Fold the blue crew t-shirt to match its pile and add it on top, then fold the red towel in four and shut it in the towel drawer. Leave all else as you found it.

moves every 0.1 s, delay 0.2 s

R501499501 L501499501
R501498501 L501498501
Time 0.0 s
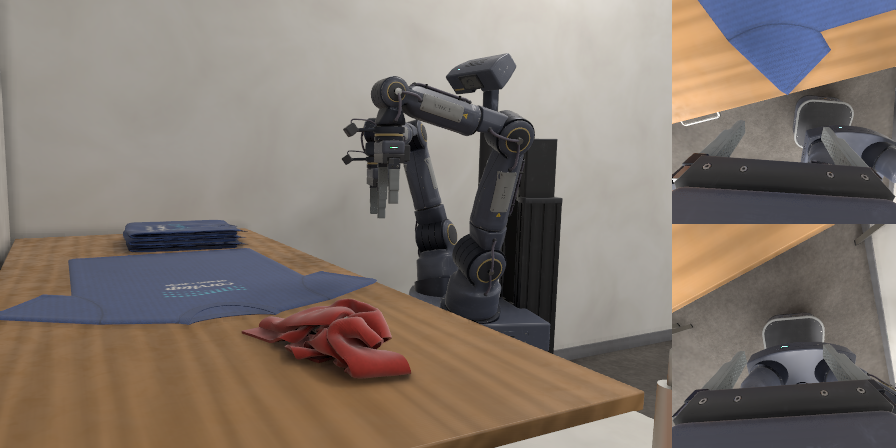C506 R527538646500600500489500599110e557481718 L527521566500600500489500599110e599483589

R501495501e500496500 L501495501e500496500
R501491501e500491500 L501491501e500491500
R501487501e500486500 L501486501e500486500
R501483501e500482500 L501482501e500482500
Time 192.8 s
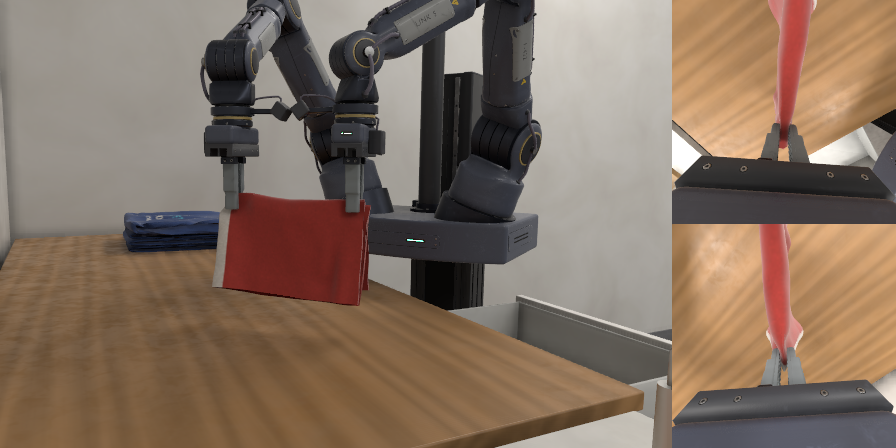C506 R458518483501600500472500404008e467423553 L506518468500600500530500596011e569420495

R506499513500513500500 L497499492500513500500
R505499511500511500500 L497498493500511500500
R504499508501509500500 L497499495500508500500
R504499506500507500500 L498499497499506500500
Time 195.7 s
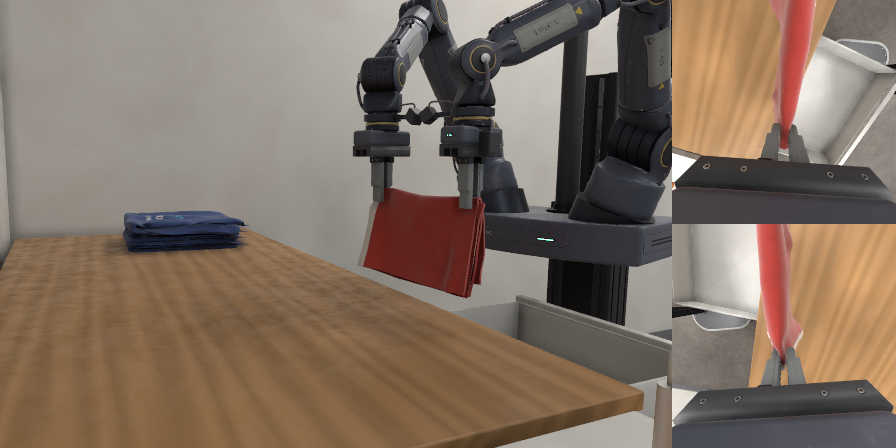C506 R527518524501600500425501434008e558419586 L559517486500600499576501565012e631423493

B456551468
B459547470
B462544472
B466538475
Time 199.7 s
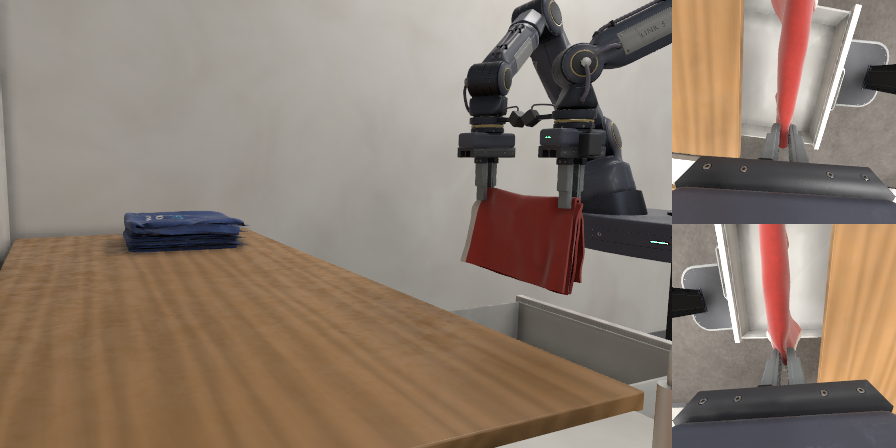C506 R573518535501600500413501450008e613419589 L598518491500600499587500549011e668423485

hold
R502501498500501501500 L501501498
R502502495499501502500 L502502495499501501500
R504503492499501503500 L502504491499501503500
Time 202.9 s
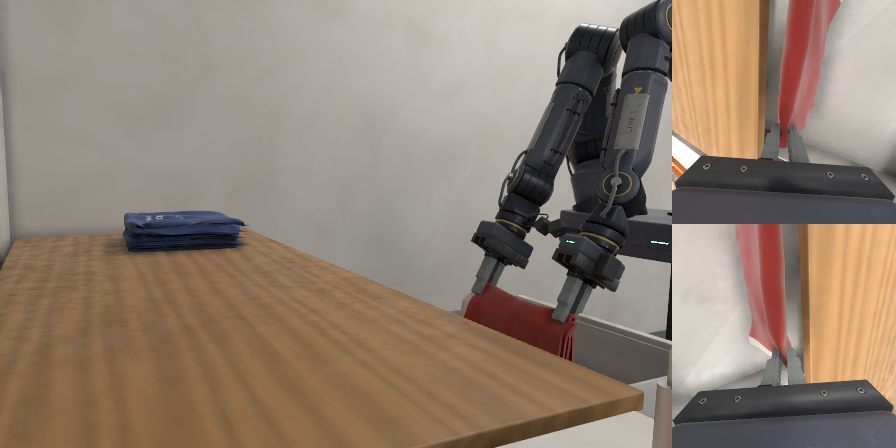C506 R566564515456587479421451462008e627444544 L588564469455587479578549538011e637443510

R506517503501500499500 L506517504e493513497
R513513506501500498500 L513513506501500497500e497506496
R517508508501500497500 L518509509501500496500
R520506510502500496500 L520506510502500496500
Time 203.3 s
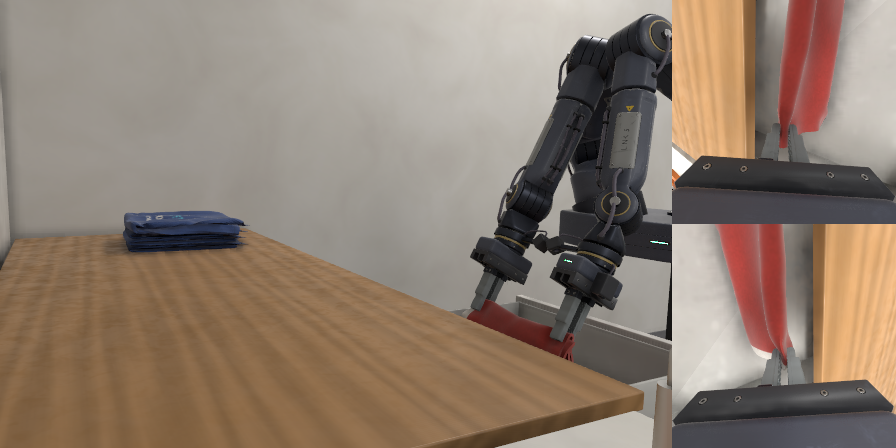C506 R568571515457588479421452462008e628450541 L590571470457588479579548539011e634448511

R519507510502500496500 L519507510502500496500
R518510510502500496500 L519510509503500495500
R518511509502500495500 L518511509503500494500
R518512509503500494500 L518512508503500494500
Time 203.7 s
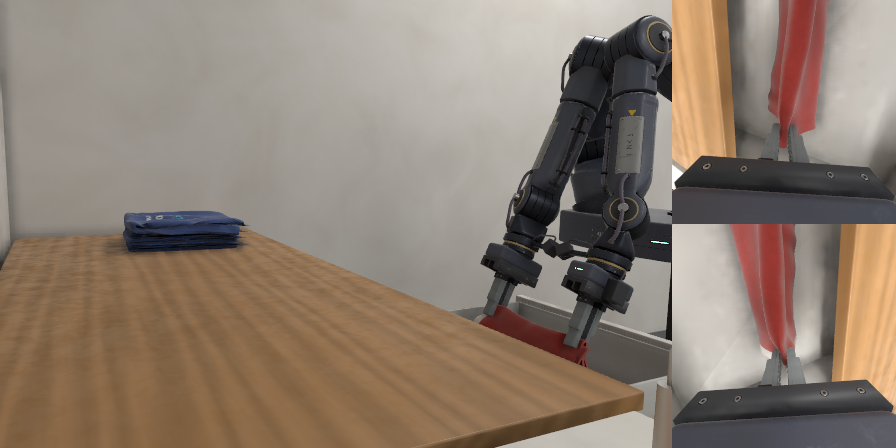C506 R576574519462591482418458461008e628449541 L598574474462591482582542540011e634448511

R518513509503500494500 L518512509502500494500
R518513509503500494500 L518513509502500495500
R518513509503500494500 L518512510503500495500
R518512509503500493500 L518513509503500494500
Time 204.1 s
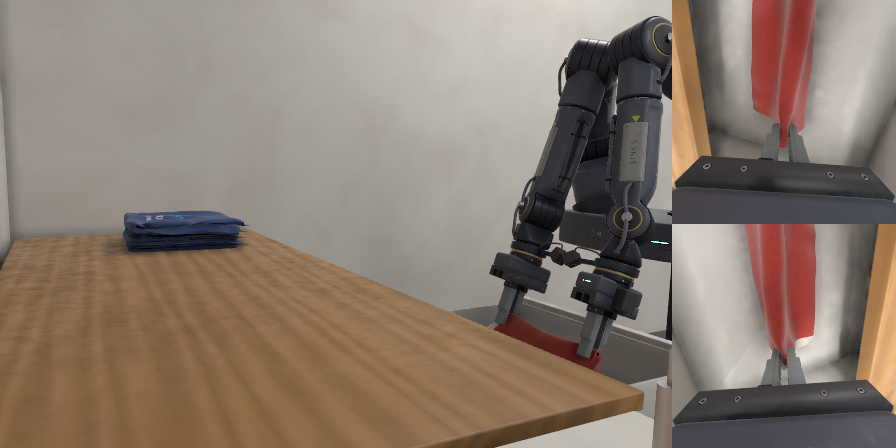C506 R583579523469594485415466459008e626451541 L605579477470594485585534541011e633449508

R518512509503500493500 L518512509503500493500
R518511509503500493500 L518512509503500493500
R518511510503500493500 L519511509503500494500
R517510509503500493500 L517510508503500494500
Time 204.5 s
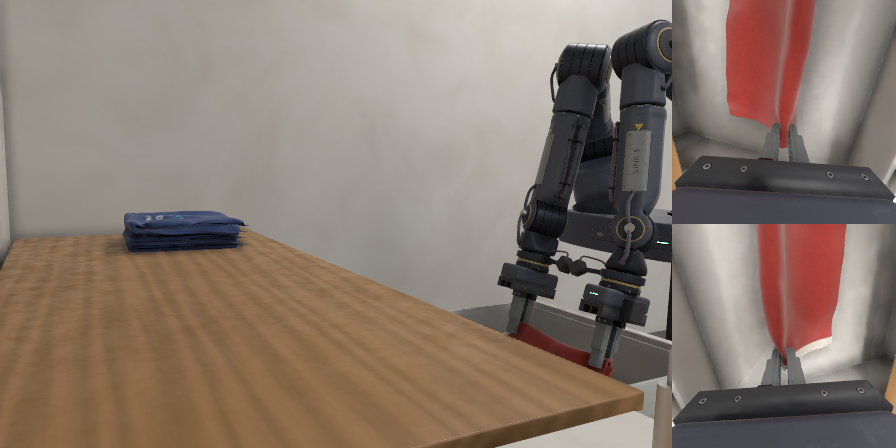C506 R590585526477597489413475458008e621452543 L612585481478597489587524542011e634451502

R514508507503500494500 L513507508502500495500
R510506505502500496500 L510505505502500497500
R508504504502500497500 L508504505502500497500
R505502503 L505502502
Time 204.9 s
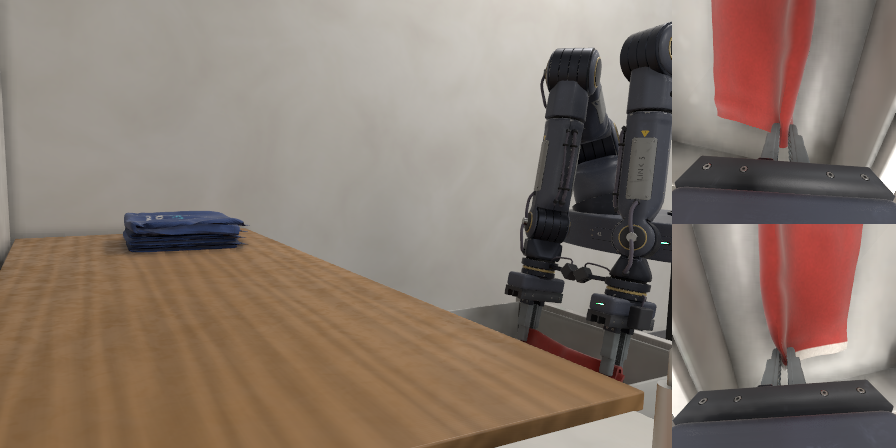C506 R595588529485599493411483457008e617454544 L617588484485599492589517543011e635453497

hold
hold
hold
hold
hold
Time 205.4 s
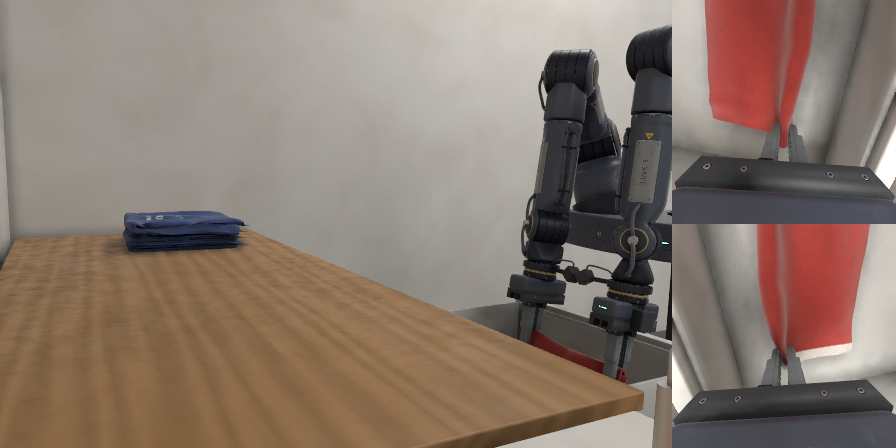C506 R596589529486599493411484457008e616454545 L618589484486599494589515543011e636453495

L501500501
hold
Le500501499
Le501500498
Le501500496
Le502500495
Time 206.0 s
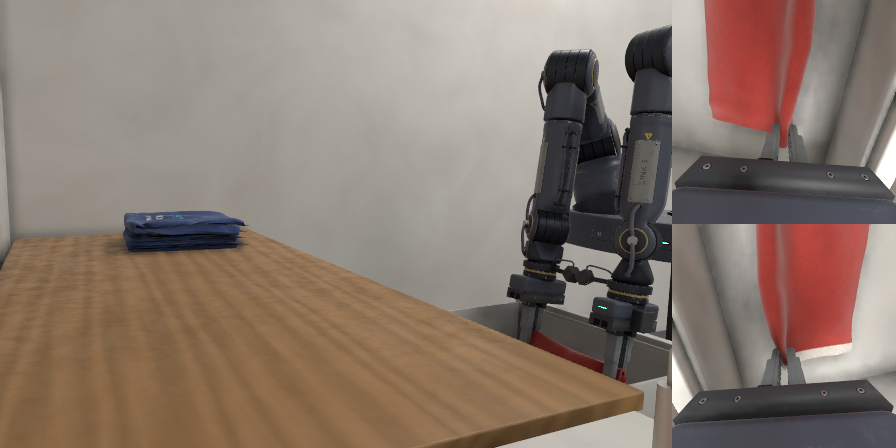C506 R596589529486599493411484457008e616454545 L618589484486599494589515543011e635453495

Le502500495
Le501502496
R500498500 L500498501e501500497
R499497500500500500500 L499496500499500501500e501498498
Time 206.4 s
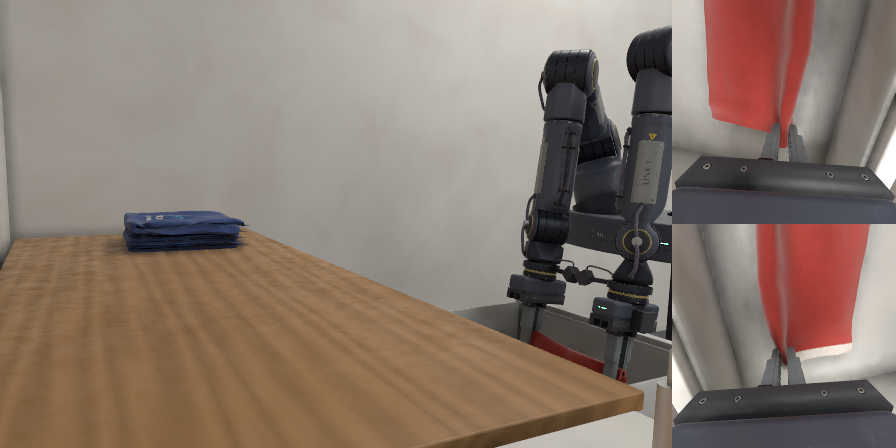C506 R596589529486599493411484457008e616454545 L618589484486599494589515543011e636453494

R498494499499500501500 L498494499499500502500e502496499
R497491499499500502500 L496491499498500503500e503494501
R495489498498500503500 L495489498498500503500e503492503
R492487497498500504500 L493486497498500504500
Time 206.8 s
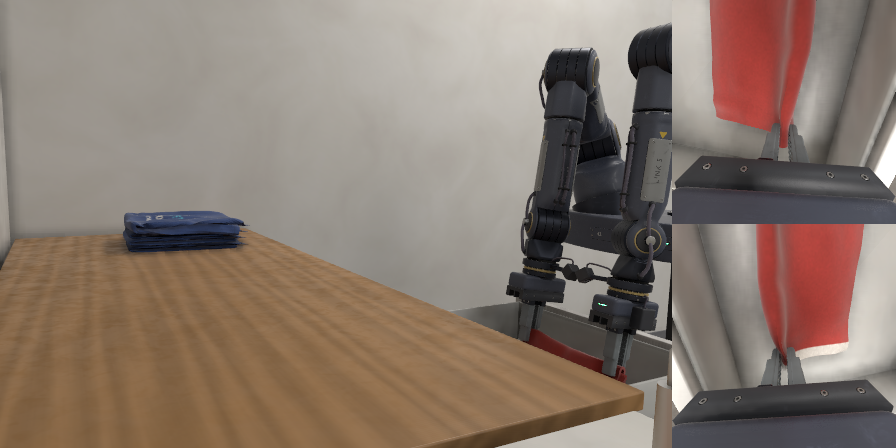C506 R595587528484598492411482457008e618453545 L617587483484598492588518543011e636452494

R491484496498500504500 L491484496498500505500
R490483496498500505500 L489484496497500505500
R489484496497500505500 L489484496497500505500
R489484495497499506500 L489484495497500506500
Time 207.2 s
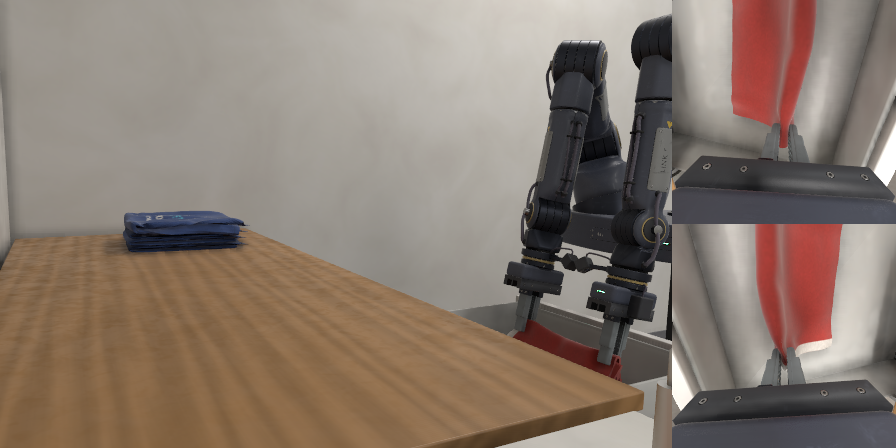C506 R591581527478597490413476458008e622449545 L613581482478597489587525542011e638447496

R488484495497500507500 L490484495497500507500
R489484495497500507500 L489484495496500507500
R489484495496500508500 L488484495496500506500
R488484495496500508500 L488484495497500506500
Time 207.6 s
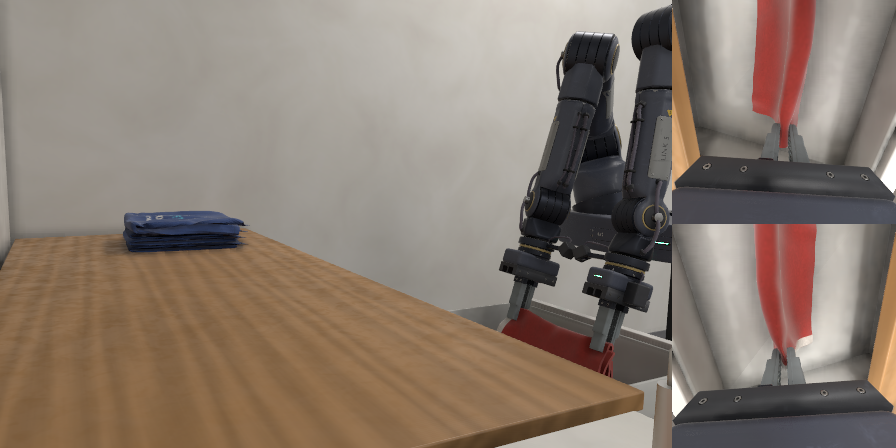C506 R587575524471594485415467459008e627445544 L609575479469594485584534541011e639443500

R488485494497500508500 L488485494497500507500
R486486494497500508500 L487486494496500508500
R485487493496500508500 L485488494496500507500
R484489493496500507500 L485489493496500507500
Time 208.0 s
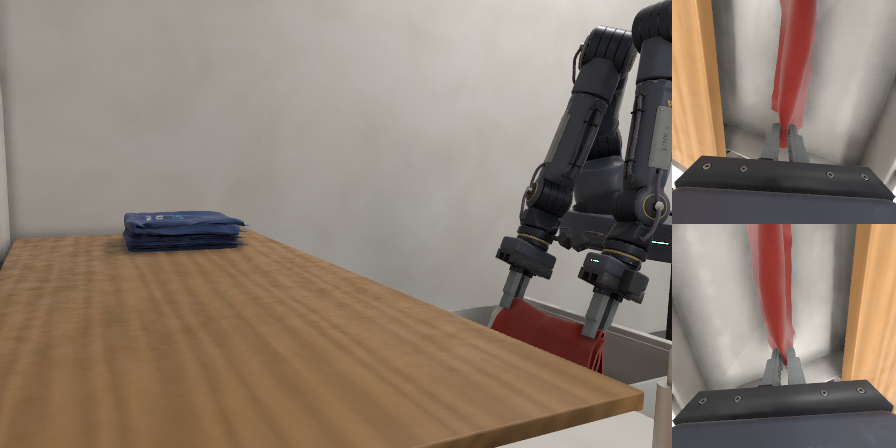C506 R582569522461590481419457460008e636444541 L603569477460590481581544539011e640440503

R484491493496500507500 L484490492497500507500
R483492493497500507500 L483492492497500507500
R483492492497500507500 L483493492497500506500e498503497
R483494492497500507500 L483494493497500506500e497505497
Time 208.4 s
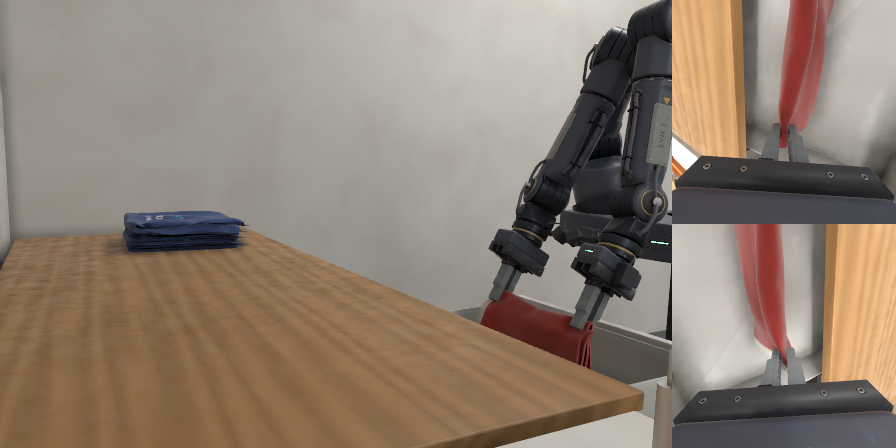C506 R575565519453585477424448463008e640447539 L597565473452585477576553537011e640441504

R483496492496500507500 L483495492497500506500e496506499
R483497492497500506500 L483497492497500505500e495508500
R482498493498500505500 L483499492498500505500e495509499
R482500493498500504500 L483500493498500504500e495509498
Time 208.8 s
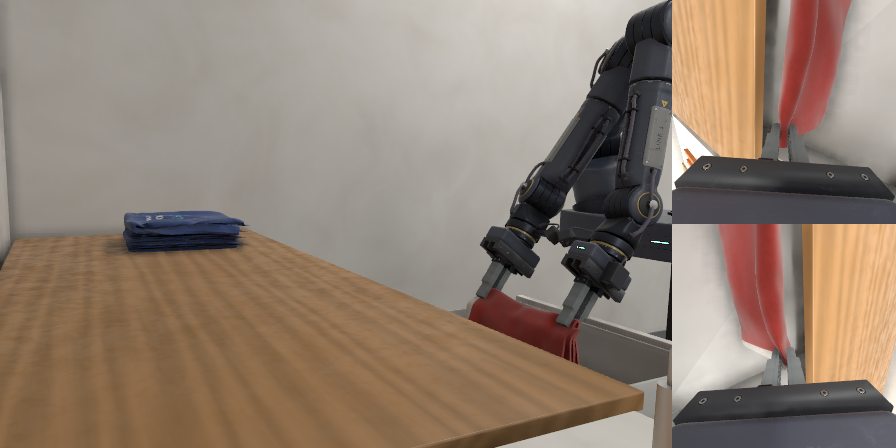C506 R568564515446580473428440465008e643452535 L589564470446580473572560535011e638442504

R483501493498500504500 L484501493498500503500
R484501492498500504500 L484501493498500503500
R486504493498500504500 L486504493498500503500e495512493
R491509497498500503500 L491509496499500503500e496514490
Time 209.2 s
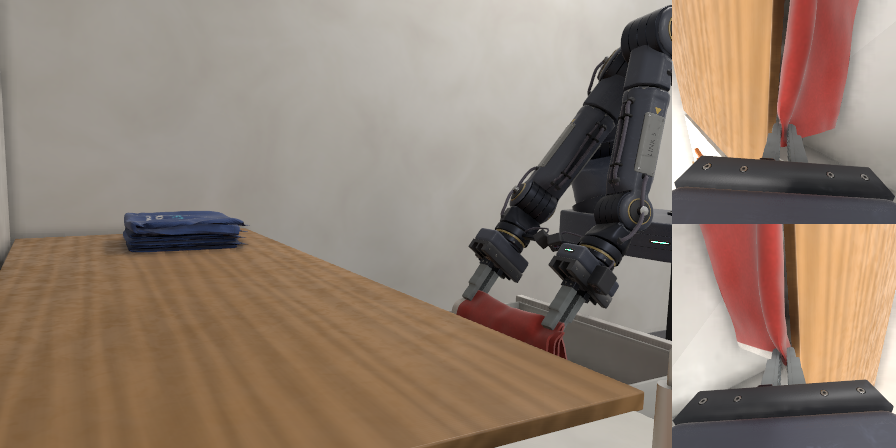C506 R560564511442577472431436466008e641456534 L582564467442576471569565533009e636446503

R496513499498500503500 L496514499499500503500e496515489
R500516501 L501516501e496516488
R504516502 L504516502e497514487
R507516504 L507515504e498513488
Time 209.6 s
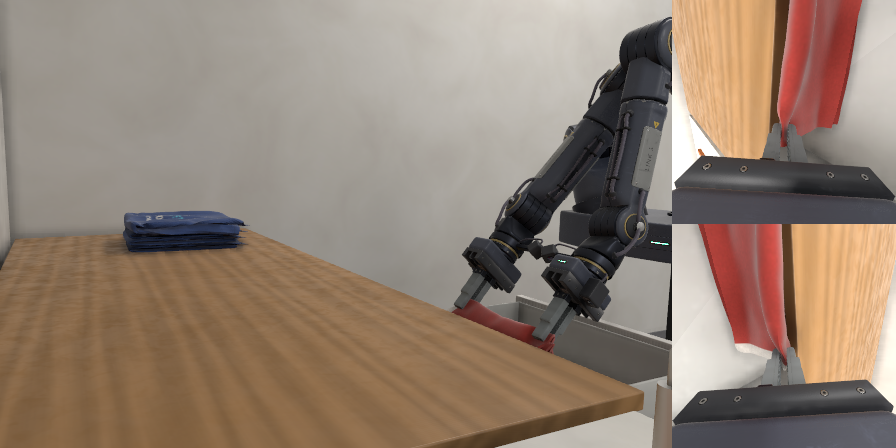C506 R558569510440574470433433467008e642465531 L580570465439574470566567532009e635452499

R509515505 L509515505e498512491
R511513506 L512513506e499510491
R512512507 L513513507e501509487
R513512507 L513512507e501510487
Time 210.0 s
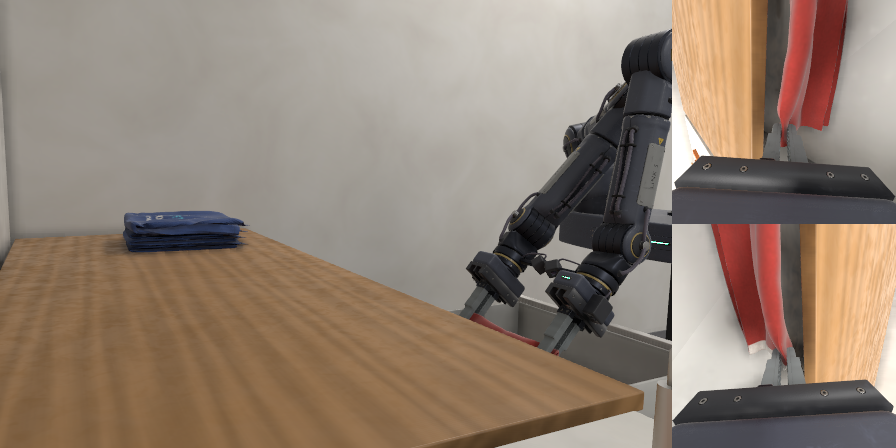C506 R561576512440574470433433467008e646471529 L583576467439574470566568532009e634456495

R512513506500500500500 L512513506e500511490
R512513506 L512512506500500499500e500511491
R512513507 L512512507
R513512507500500500500 L513512507
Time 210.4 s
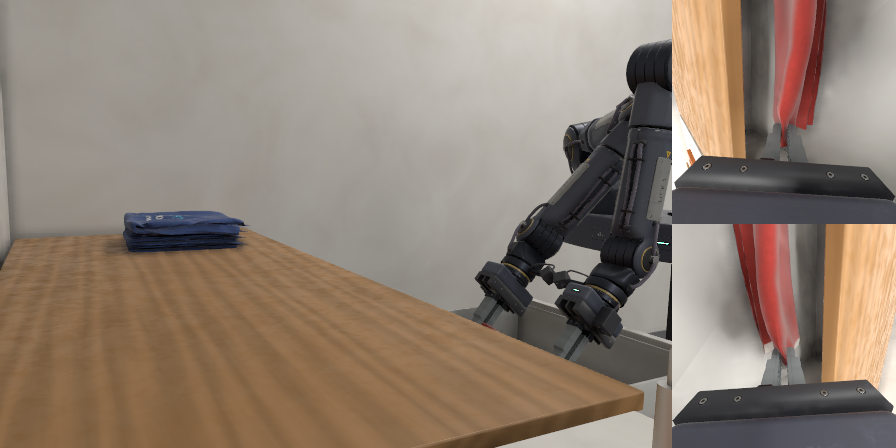C506 R566581514440574470433433467008e650477527 L588582469440574470567567532009e634460490

R513512507501500499500 L513513507501500500500e500512491
R513511507 L513512507501500499500e502512488
R514511507 L514511507e502510489
R515511508500500499500 L515510508500500499500e500510494
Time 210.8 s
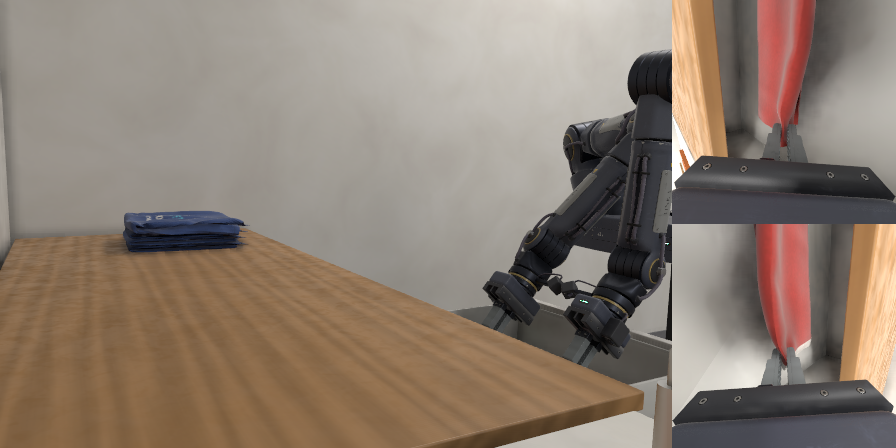C506 R571587517441575471432434467008e654481526 L593587472441575471567566533009e634465487

R514510508 L514509507500500499500e500509495
R512508507 L512508507e501508494
R510506505500500500500 L510506506e502507493
R508504504 L508504504e503505491
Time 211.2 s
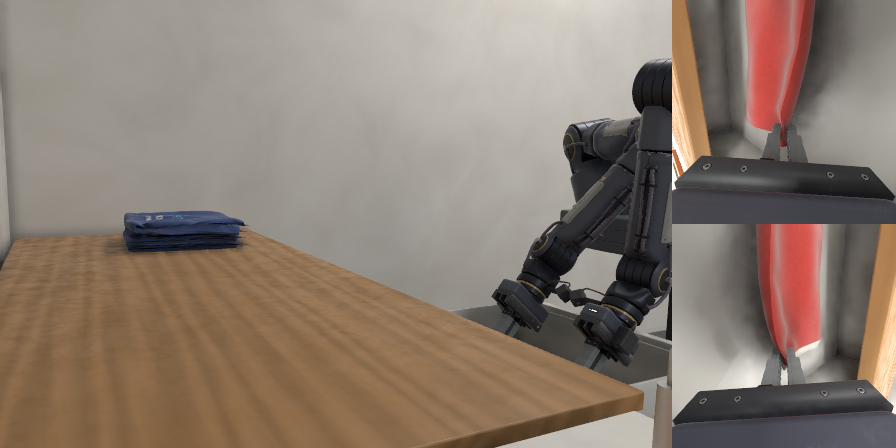C506 R576591520442576471432435466008e659485526 L598591474442576471568565533009e635469485

R506502503 L506503503501500499500e504504491
R503501502500500500500 L503501502
hold
hold
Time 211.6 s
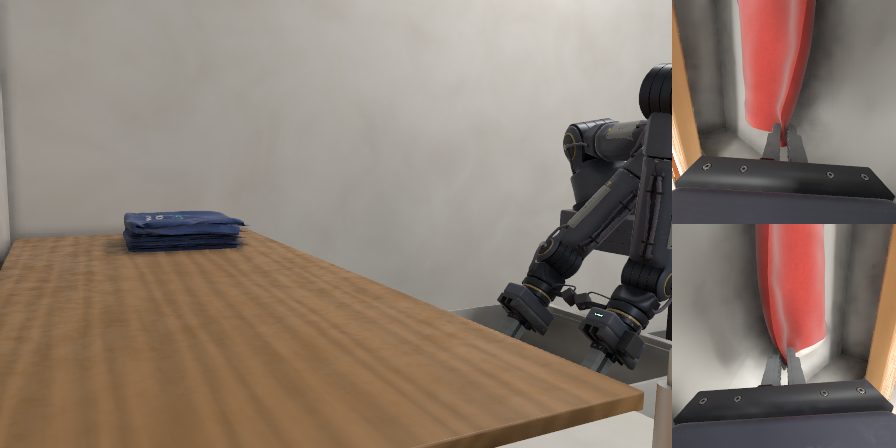C506 R579592521442576471432435466008e661487526 L601593476442576472569565534009e636470482

R502499501501500499500 L502499501500500499500
R503499502501500498500 L503499502501500498500
R504499503502500496500 L505499503501500496500
R506500504502500495500 L506499504502500495500
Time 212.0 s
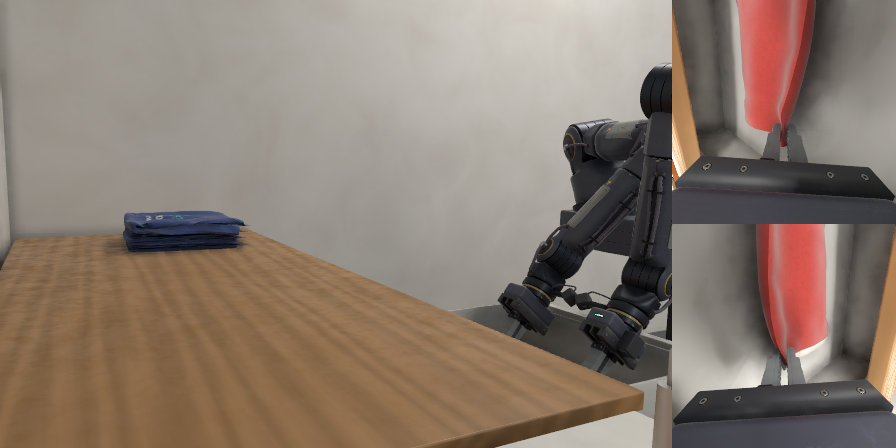C506 R579592521443577472431437466008e660485526 L601592476443577472569563534009e636470482

R508500505503501494500 L507499504503500494500
R509500506504501493500 L508499504504500493500
R509500506504500492500 L509499505504500492500
R509500506504500491500 L509499506503500492500
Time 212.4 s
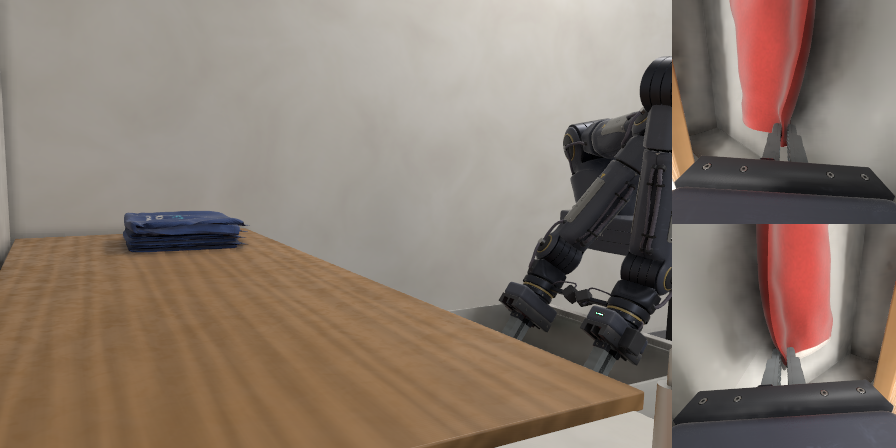C506 R582592522449583476426444464008e654479527 L604592477449583475574556536009e636466483

R509500505504500491500 L509499505503500492500
R509500505504500491500 L510500505504500492500
R510500505504500491500 L509500505504500492500
R510500505504500492500 L509500505504500492500
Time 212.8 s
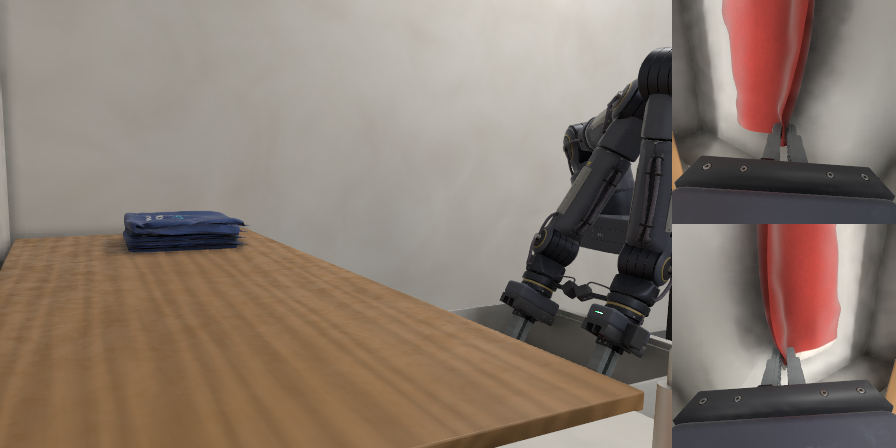C506 R585593524459589480420455461008e643470529 L608593479459589480580546539008e636462485

R509500505504500492500 L509499505504500492500
R509500505504500491500 L509499504504500492500
R508499505504500491500 L508500504503500492500
R508499505504500492500 L508500504503500492500
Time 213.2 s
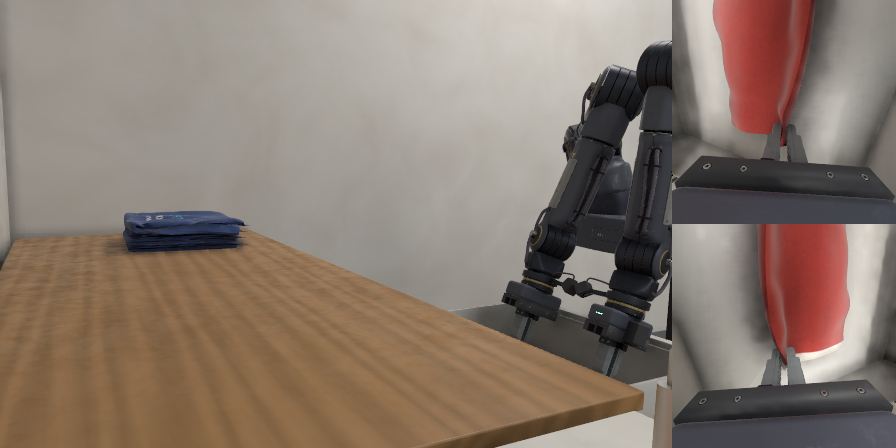C506 R589593526469594485415466459008e632463534 L611593481469594485584535541008e636459487

R507499504503500493500 L507499505503500492500
R506499503503500493500 L507499504503500494500
R505499503502500494500 L505499503502500495500
R504499502502500496500 L504500501502500497500
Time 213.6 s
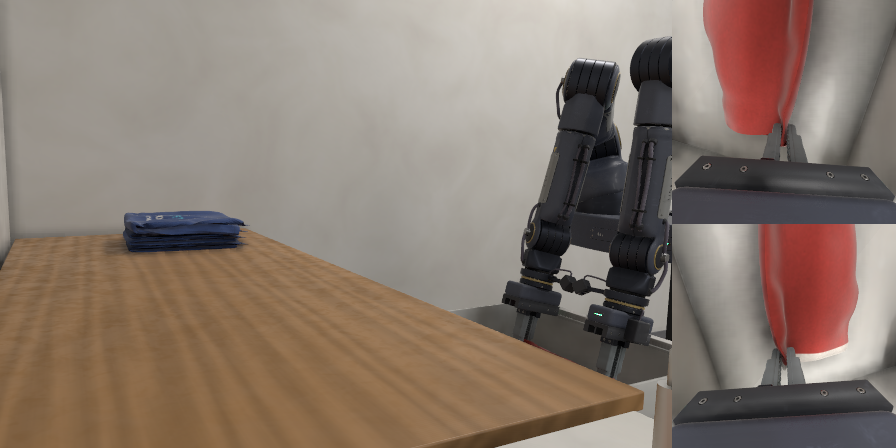C506 R592593527479597490413476458008e622459539 L614593482478597489587524543008e635458491

L502499501501500498500
hold
hold
hold
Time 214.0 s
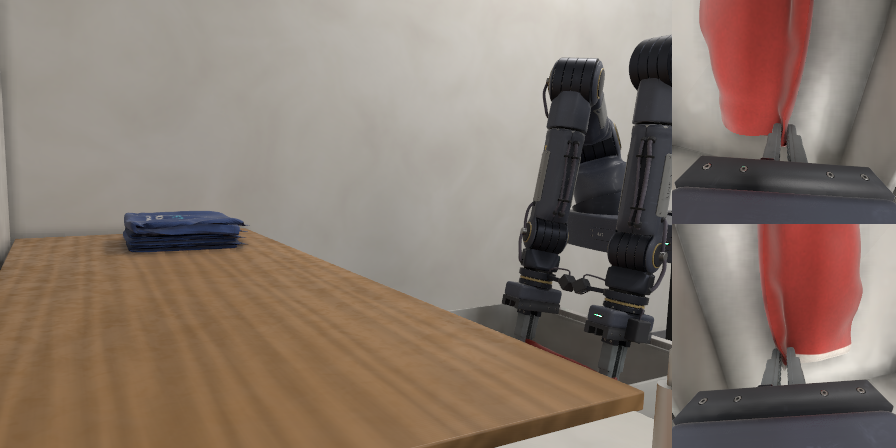C506 R593593527482598491412480457008e618459542 L615593482481598491588521543008e635457491

hold
hold
R501500502
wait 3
R501497501500500499500 L500497501
R500493500501500498500 L499494500501500498500
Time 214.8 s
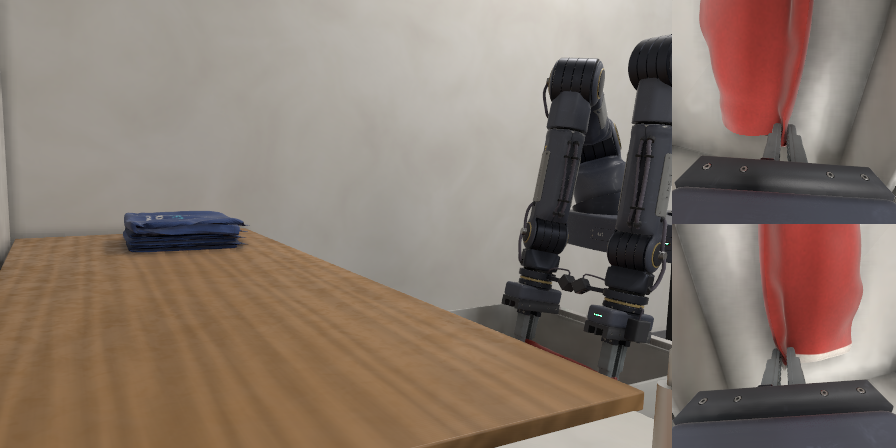C506 R592593528482598491412480457008e618459542 L615593482481598491588521543008e635457491

R499489500502500497500 L499489500501501497500
R499487500502500496500 L498486500501501497500
R499483500502500495500 L499482500502500496500
R499479499502500495500 L498479499503500495500
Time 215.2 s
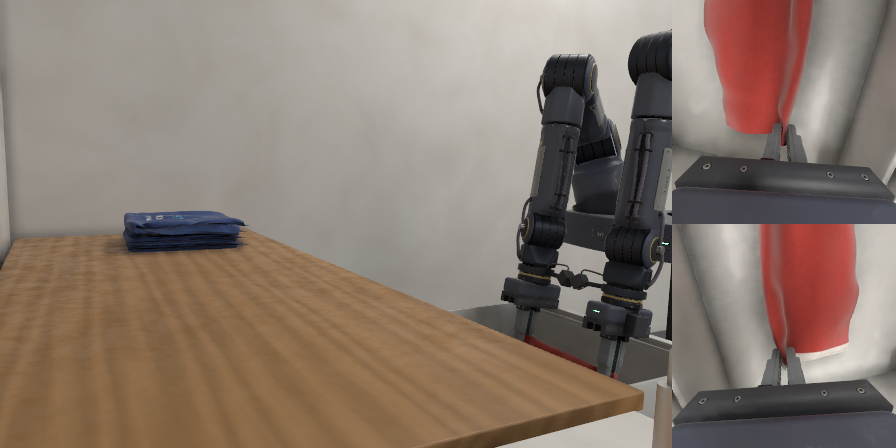C506 R592589527484599493411483457008e614455546 L614589482484598492589518543008e636454493

R498477499502500495500 L498477499503500495500
R499478500502500494500 L499478500502500494500
R500478500503500493500 L500478500502500494500
R501477501503500493500 L500477501503500493500e503487513
